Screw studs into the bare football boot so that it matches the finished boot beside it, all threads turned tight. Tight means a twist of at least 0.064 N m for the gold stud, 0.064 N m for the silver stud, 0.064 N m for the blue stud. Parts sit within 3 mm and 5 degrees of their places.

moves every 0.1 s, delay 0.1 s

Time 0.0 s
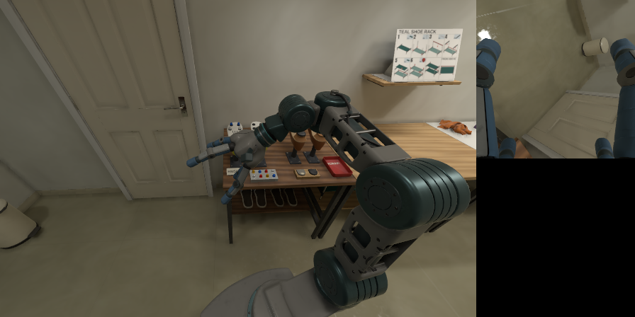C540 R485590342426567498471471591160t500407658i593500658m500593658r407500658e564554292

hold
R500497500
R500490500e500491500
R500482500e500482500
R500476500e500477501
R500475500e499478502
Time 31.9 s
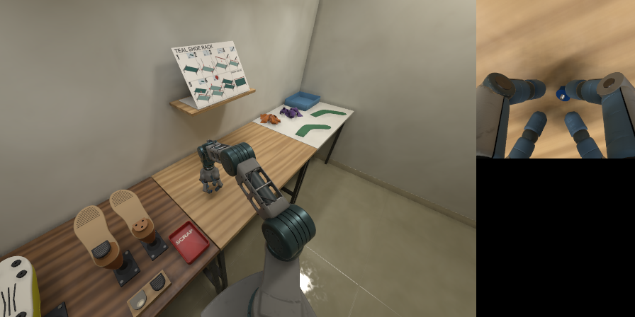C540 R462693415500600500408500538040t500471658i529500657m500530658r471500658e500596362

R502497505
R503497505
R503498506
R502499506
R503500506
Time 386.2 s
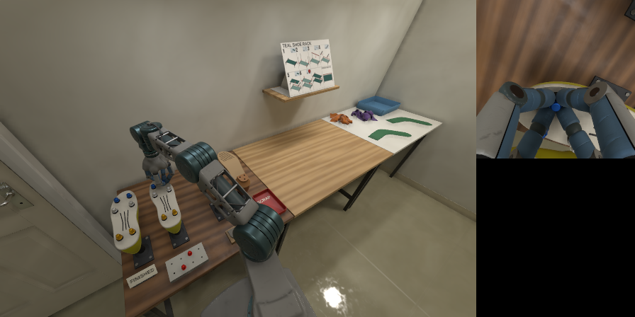C540 R412651389500600500507500400010t500486657i514500657m500515657r485500658e470585345

R500499501500557500500r525500484
R500499501500557500500r525500485
R500499501500557500500
R500499501500557500500
R500499501500557500500
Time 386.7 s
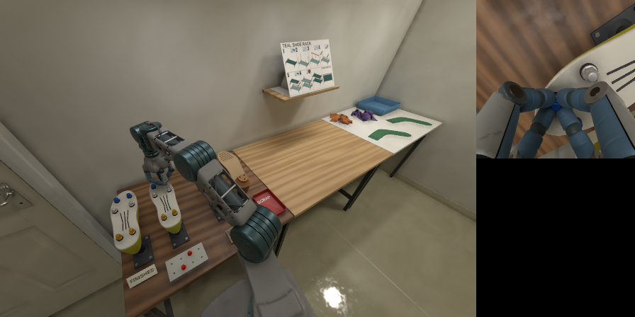C540 R412651389500600500419500442010t500486657i514500657m500515657r486500658e470583345

R500499501500557500500
R500499501500557500500
R500499501500557500500
R500499501500557500500e499499499
R500499501500558500500
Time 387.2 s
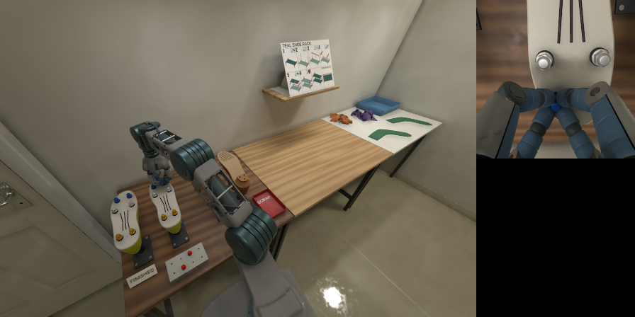C540 R412651389500600500408500539010t500486657i514500657m500515657r486500658e468580343

R500499501500557500500
R500499501500550500500m499477485
R501499501500541500500m499477486
R501499501500532501500m499477486
R501499501500525500500m499478486
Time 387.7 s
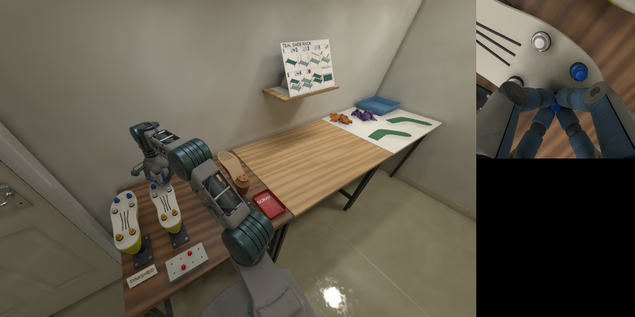C540 R412651388500600500471500596010t500486657i514500657m500515657r486500658e467579342

R501499501500519500500m498478486
R501499501500516500500t500514493m498477486
R501499501500510500500m498477486
Rm498477486
Rm498478486
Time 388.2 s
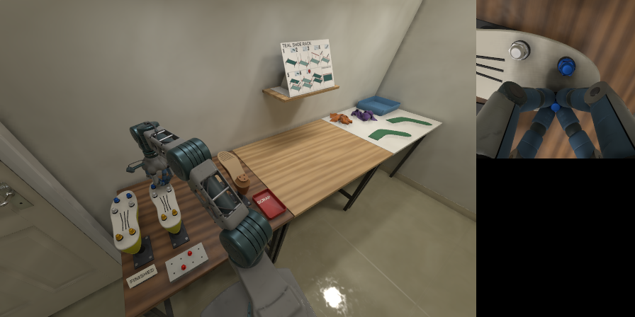C540 R412651388500600500499500600010t500486657i514500657m500514657r486500658e467579342

Rm498478486
Rm498478486
Rt500508495i486500492m499486492r516500491
R501499501500498501500t500501499i498500499m500498499r503500499
R501498501500490501500t500498500i502500500m500502500r498500500
R501499501500472500500t500497500i504500500m500504500r496500500
R500499501500455500500t500494500i506500500m500506500r492500500
R500500500500447500500t500494500i506500500r493500500
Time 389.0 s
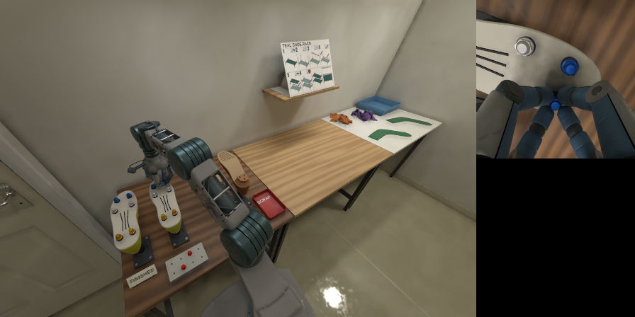C540 R412651389499600500482500598015t500482658i517500658m500517657r483500658e467579342

R500500500501453500500i504500500r496500500
R500500499501472500500t500499500
R500500499500490500500
R500500500
R500500501500500500500
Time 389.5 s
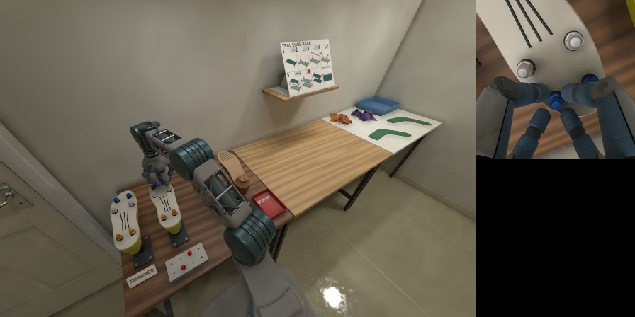C540 R412651389499600500427499569026t500477657i523500657m500522658r477500658e468580343

hold
Rt500509500i491500500m500490500r506500499
Rt500511500i489500500
Rt500505500i493500500m500494500r506500500
Ri500500499m500496499r505500500
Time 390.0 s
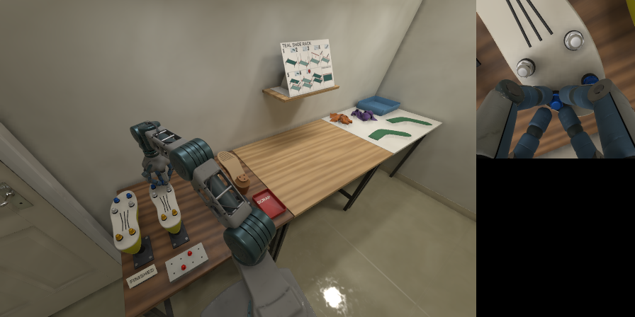C540 R412651389499600500427499569013t500484658i518500658m500516658r481500657e468580343

Rt500499499m500499499r505500500
R500500500t500503499i494500498m500496498r502500499
Rt500509496i484500494m500488494r510500495
Rt500514494i478500490m500481490r516500491
Rt500512494r516500491
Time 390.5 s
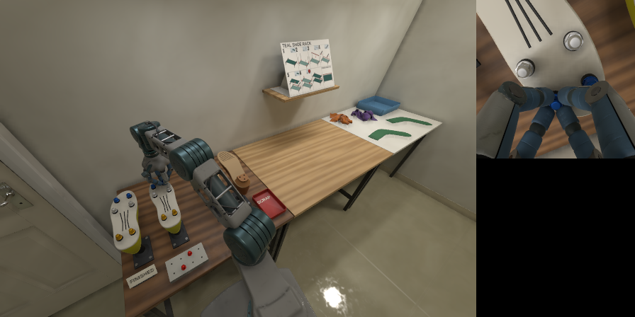C540 R412651389500600500427499569010t500485657i516500658m500514658r485500657e468580343

Ri481500490
R500500500500503500500r516500491
R501500500500512500500
R501500500500520500500
R500499500500523500500
R500499500500524500500
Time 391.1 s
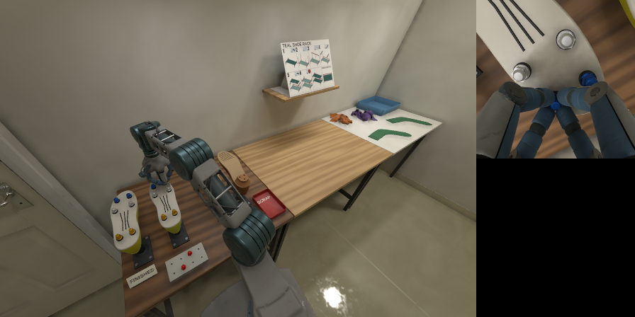C540 R412651389499600500439499579009t500485657i516500658m500514658r485500657e468579342

R500500500500523500500
R500500500500519500500
R500499500500511500500t500513493i479500488m501481489r518500489
Rt500515492i477500486m501478487r520500488
Rt500516491i474500484m501476485r522500486
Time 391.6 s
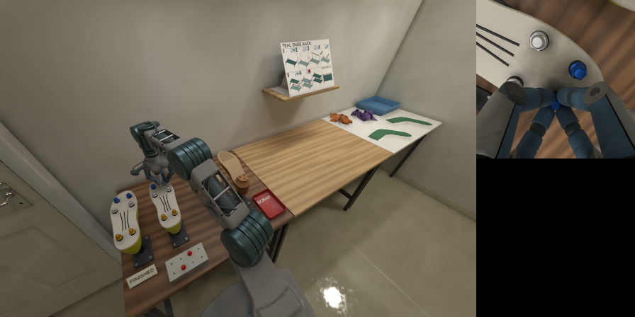C540 R412651389500600500469500595009t500485657i516500658m500514658r485500657e467579342

Ri475500485
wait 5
R500498500500510500500
R500498500500519500500
R500498500500523500500
R500498500500522500500
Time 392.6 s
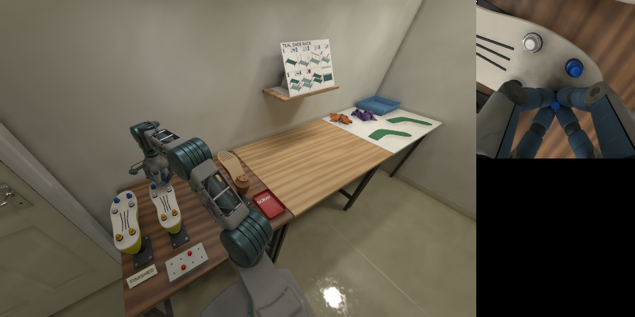C540 R412651389500600500481500598009t500485657i515500658m500513657r486500657e467578341

R500499500500521500500
R500499500500518500500
R500499501500511500500
Rm501475485r519499488
hold
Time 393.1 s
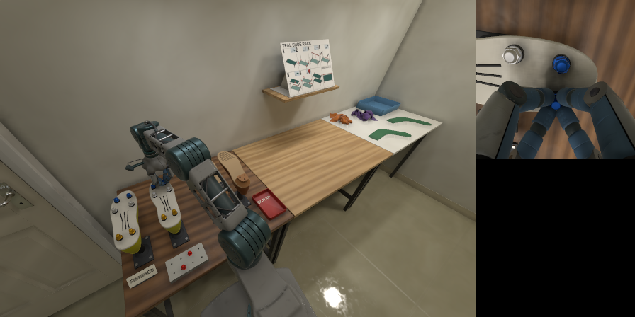C540 R412651389500600500513500599010t500485657i515500658m500514658r487500656e466578341

hold
R500500500500500500500
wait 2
Rm501475485r519499489
Rt500510495i485500492m501484492r511500494
R500499501500500500500t500502499i497500499m500497499r502500499
R499499501500499500500t500498500i502500500m500502500r498500500
R499498501t500496500i503500500m500504500r496500500
R500497500500498500500t500494499i507500499m500508499r493500500
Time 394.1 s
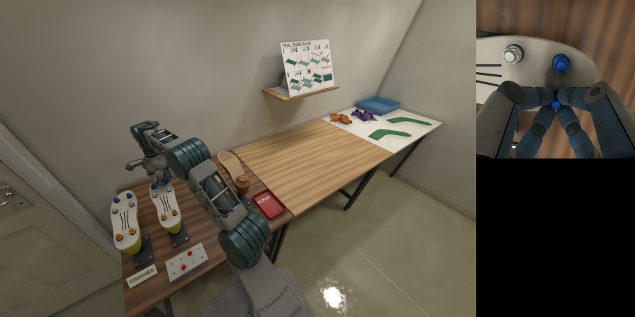C540 R412650389500600500512500599014t500483658i517500658m500516658r486500656e466578341

R500492500500495500500t500494499r491500500
R500486499500492500500t500496500r495500501
R501479498500488500500t500499500m500502500
R503476495501484500500t500491500i510500500m500510500r490500501
R506477489503483500500t500479500i521500500m500521500r478500501
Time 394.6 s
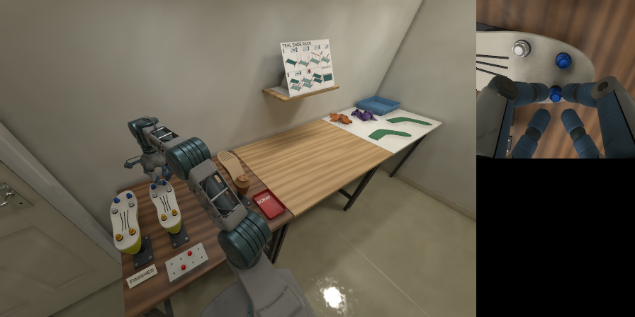C540 R412645388500600500500500600028t500476657i523500657m500523658r478500657e467577340

R509481481506483499500t500473500i527500500m500527500r472500500
R512485473508483499500
R515489469509484499500
R516491469509484499500
R516491469509484498500
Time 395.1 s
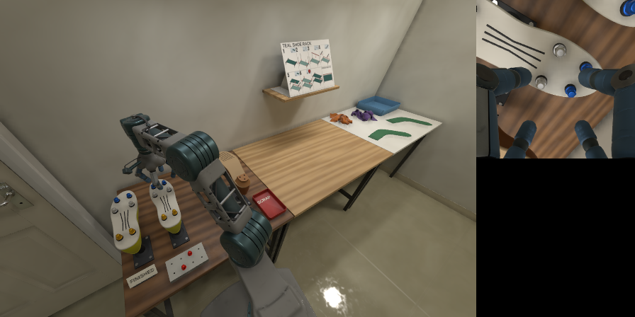C540 R417636378498599511470489595083t500448657i550500658m500550658r450500657e475565328

R516491469509484498500
R516491468509484498500
R516491469508484499500
R515491469508484499500
R515491469508484499500
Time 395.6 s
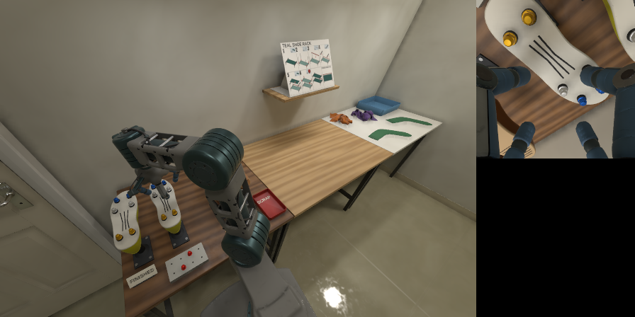C540 R425631363495596526444475579085t500448657i552500658m500552658r448500657e491556314

R515490468509484498500
R515490468509484498500
R515491469508484499500
R515492469508484499500
R515491470508484498500
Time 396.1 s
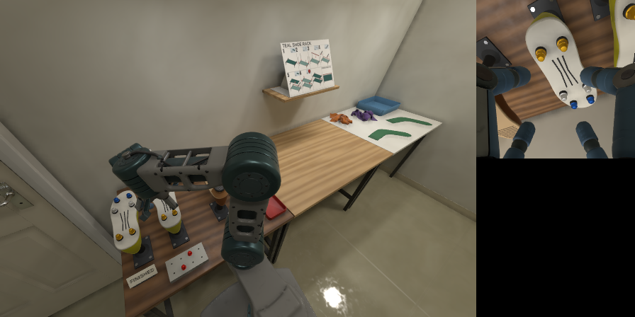C540 R433626347486591539423465554085t500448657i552500658m500552658r448500657e508554306

R515491469509484498500e523506512
R515491469508485499500
R515492472508486499500
R512494476507488498500
R508496482505491498500
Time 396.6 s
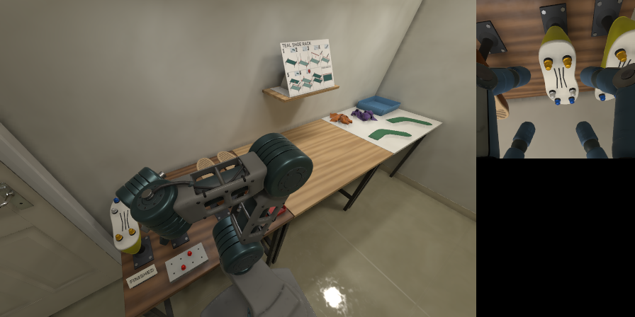C540 R441621332474584547412459524085t500448657i552500658m500552658r448500657e519558313

R505497488502495499500
R503498494501498499500
hold
hold
hold
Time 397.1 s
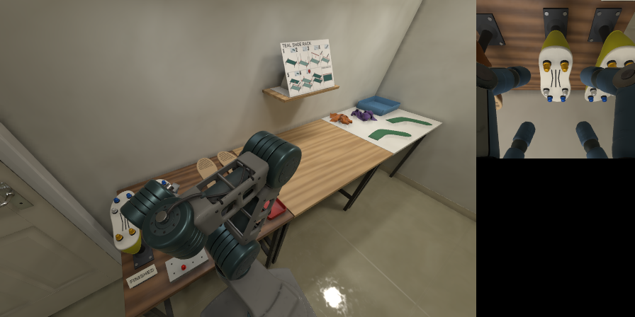C540 R443620326471582549409460513085t500448657i552500658m500552658r448500657e517560319

hold
hold
hold
R500501500
hold
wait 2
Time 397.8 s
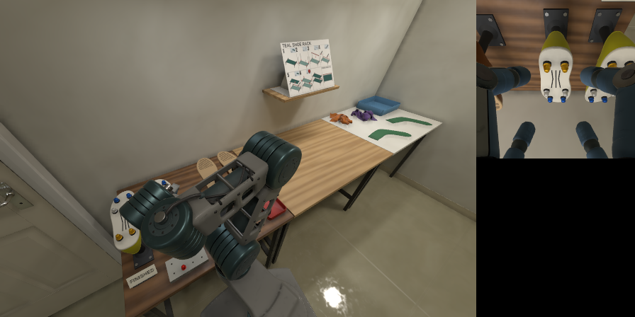C540 R443620326471582549409460514085t500448657i552500658m500552658r448500657e517559318

hold
hold
hold
hold
hold
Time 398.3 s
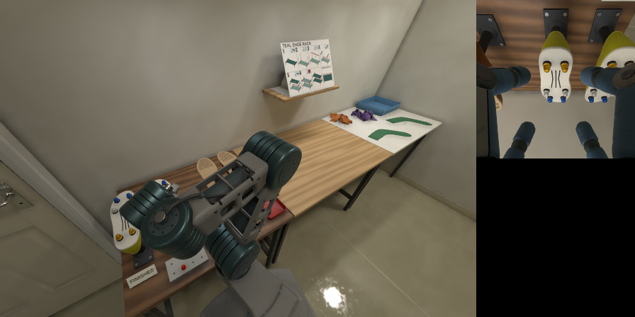C540 R443620326471582549409460514085t500448657i552500658m500552658r448500657e517559318

hold
hold
hold
hold
hold
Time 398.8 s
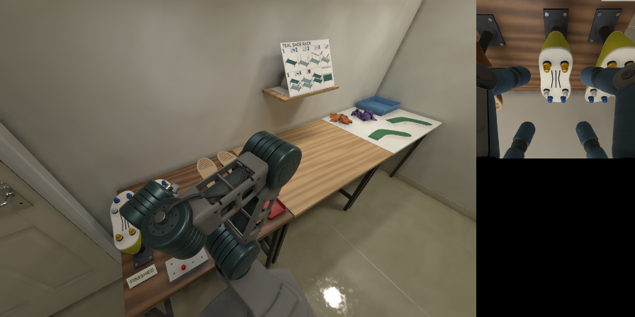C540 R443620326471582549409460514085t500448657i552500658m500552658r448500657e517559318

done
